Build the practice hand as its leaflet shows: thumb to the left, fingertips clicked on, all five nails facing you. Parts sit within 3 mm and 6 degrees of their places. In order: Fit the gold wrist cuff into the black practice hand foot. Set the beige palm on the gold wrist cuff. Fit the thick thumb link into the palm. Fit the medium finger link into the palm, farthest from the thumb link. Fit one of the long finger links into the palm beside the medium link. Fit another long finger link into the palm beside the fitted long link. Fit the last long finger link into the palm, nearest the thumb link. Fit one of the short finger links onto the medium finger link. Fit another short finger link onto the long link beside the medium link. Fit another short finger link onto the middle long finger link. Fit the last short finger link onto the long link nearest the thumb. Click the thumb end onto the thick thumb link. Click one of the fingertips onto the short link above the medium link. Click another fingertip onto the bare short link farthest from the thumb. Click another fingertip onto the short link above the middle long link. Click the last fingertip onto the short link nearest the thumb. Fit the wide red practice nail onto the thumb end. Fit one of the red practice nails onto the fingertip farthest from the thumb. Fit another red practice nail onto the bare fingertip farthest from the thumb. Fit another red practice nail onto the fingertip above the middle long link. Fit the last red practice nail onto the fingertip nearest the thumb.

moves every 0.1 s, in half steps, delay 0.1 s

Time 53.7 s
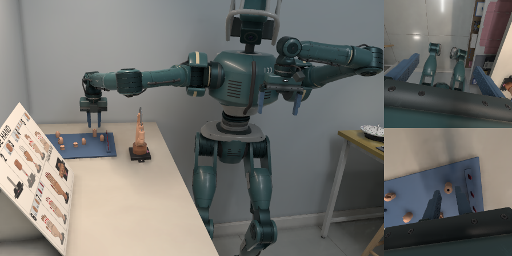C520 R400632593496599511596501526029e450564530 L577578515500600499400500494110e650532530

R500538500
R500536500
R500522500
hold
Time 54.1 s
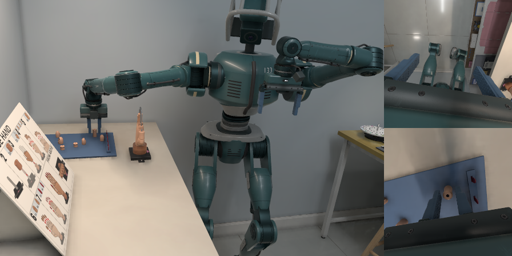C520 R400640593496599511597501526029e449566530 L577578515500600499400500494110e650532530

hold
R500500500500498500480
hold
hold
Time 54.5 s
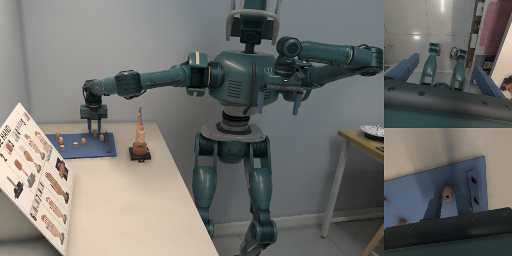C520 R400640593496599511596501527022e449566530 L577578515500600499400500494110e650532530

hold
hold
hold
R500474500
R502446498
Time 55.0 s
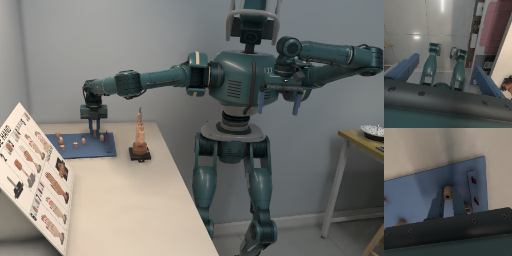C520 R400640593496599511596501527017e449566531 L577578515500600499400500494110e650532530

R516424490
R529416480
R556414462e558480454
R579416447
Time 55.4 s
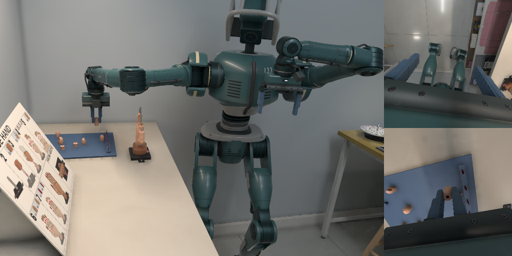C520 R405623590495599511596501527017e453561527 L577578515500600499400500494110e650532530

R590418441
R592418439
R590418439
R590418439
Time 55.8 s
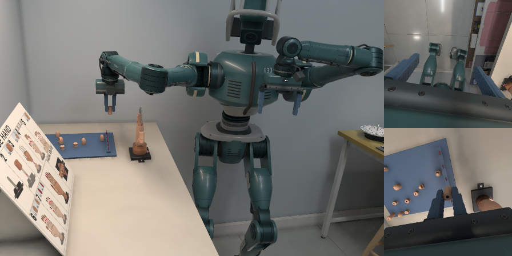C520 R423605578495599512596502527017e472557515 L577578515500600499400500494110e650532530

R592422439
R592428439
R590446441
R586466444e621488503
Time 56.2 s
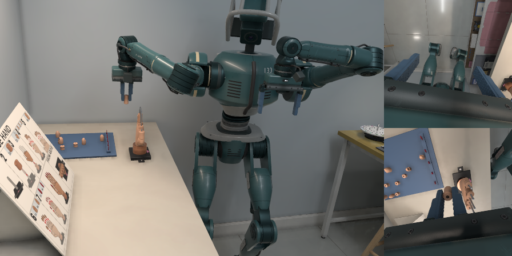C520 R442589565495599511596502527017e496553509 L577578515500600499400500494110e650532530

R570486452e608492509
R554498466e579506510
R529504482
R509502493
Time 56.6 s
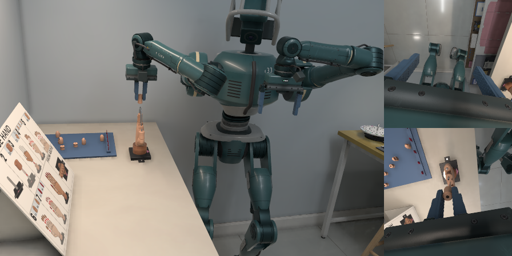C520 R456586556496599511596501527017e518553510 L577578515500600499400500494110e650532530

hold
hold
R500510500
R498520500
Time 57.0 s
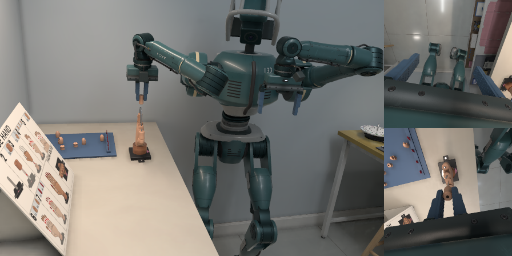C520 R456587555496599511596501527017e520554511 L577578515500600499400500494110e650532530

R498524500500502500500
R500524500
R502534500
R500546500
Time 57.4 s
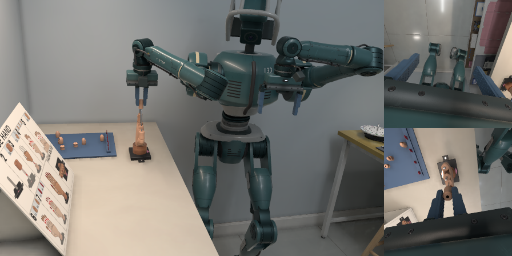C520 R456592555496599511596501526017e520557510 L577578515500600499400500494110e650532530

R500554500
R500552500
R502542500
R502528498
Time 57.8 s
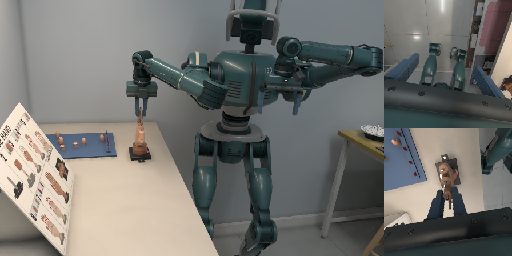C520 R456603555496599511596501526017e521564510 L577578515500600499400500494110e650532530

R500514498
hold
hold
hold
R500500500500500500510
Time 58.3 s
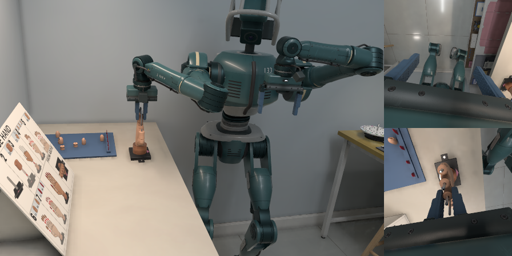C520 R456606555496599511596501526017e521567510 L577578515500600499400500494110e650532530

hold
hold
hold
R500486500
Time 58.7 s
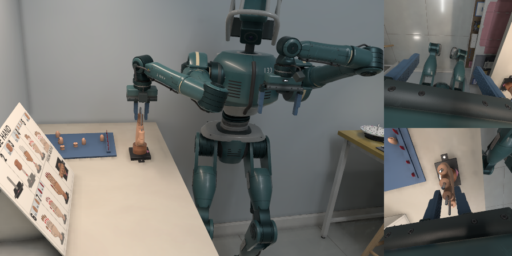C520 R456606555496599511596501526027e521567510 L577578515500600499400500494110e650532530

R500460500
R496438499
R490428498
R471442493
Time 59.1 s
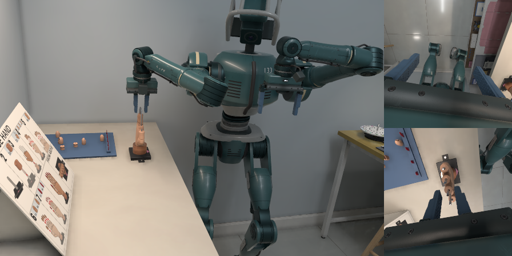C520 R456596555496599511596501526027e520562510 L577578515500600499400500494110e650532530

R443470487500502500500e448468494
R416500481498510500500
R393522475496524499500
R381538473492538501500
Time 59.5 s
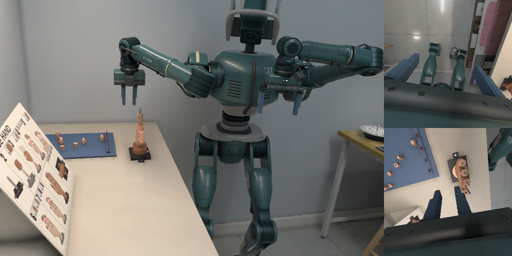C520 R442591552497599511598501521027e510555509 L577578515500600499400500494110e650532530

R379550473490548500500
R381556473490552502500
R381556473490554502500
R381556473489554504500
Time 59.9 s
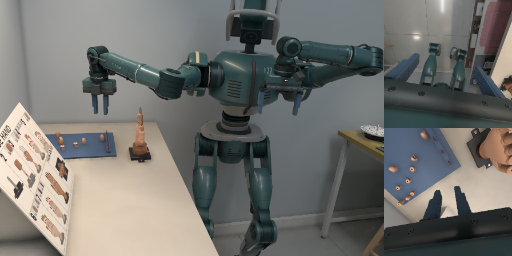C520 R417602547500600505599500487027e486559510 L577578515500600499400500494110e650532530

R379556473489554504500
R379556473489554506500
R379556473491556509500
R381556473491556509500
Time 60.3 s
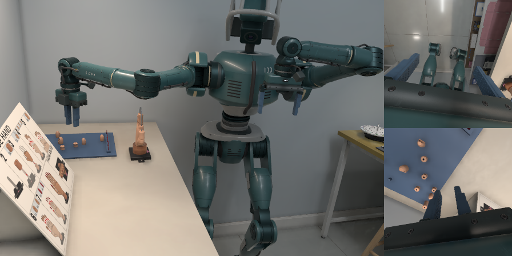C520 R391613541499600498587500450027e466562518 L577578515500600499400500494110e650532530

R379556471491554509500
R387554474493550509500
R398550478493546509500
R424544482495536507500
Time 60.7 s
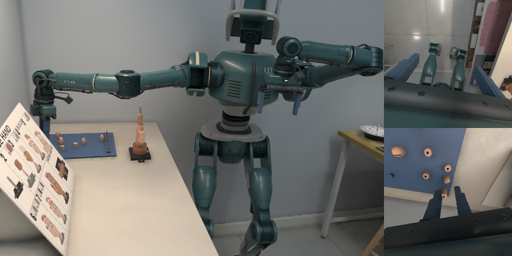C520 R367625536493600495562500422027e449566531 L577578515500600499400500494110e650532530

R455536489497520506500
R481526493497508504500
hold
R498502500
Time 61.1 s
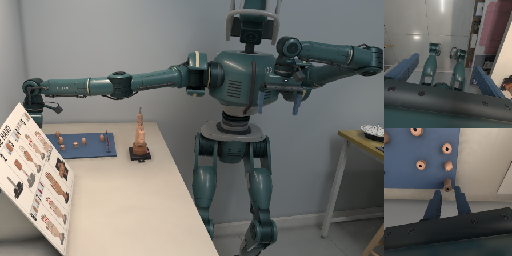C520 R359631534490599494551500414027e440570542 L577578515500600499400500494110e650532530

hold
hold
R500518500
R500534500500502502500
R500540500
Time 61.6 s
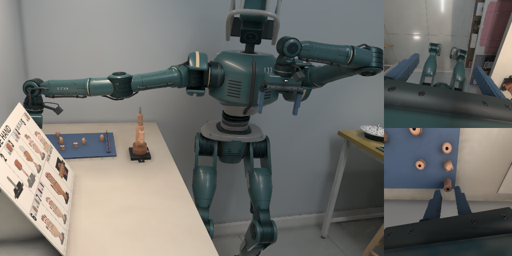C520 R359632534489599493551500414027e440571542 L577578515500600499400500494110e650532530

R500534500500500500500
R500522500
hold
hold
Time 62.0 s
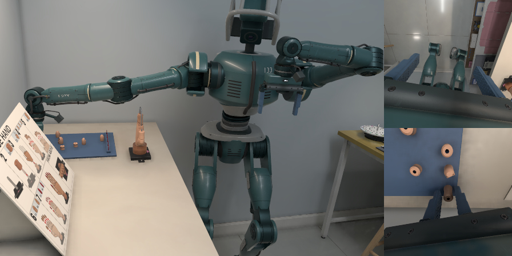C520 R359639534489599493550500414027e440575543 L577578515500600499400500494110e650532530

R500498500500500500482
hold
hold
hold
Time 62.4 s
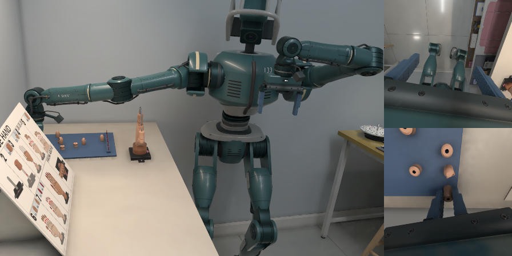C520 R359639534489599493550500414017e440575543 L577578515500600499400500494110e650532530

hold
hold
R500476500
R502450500500498500500
R516430502500492500500
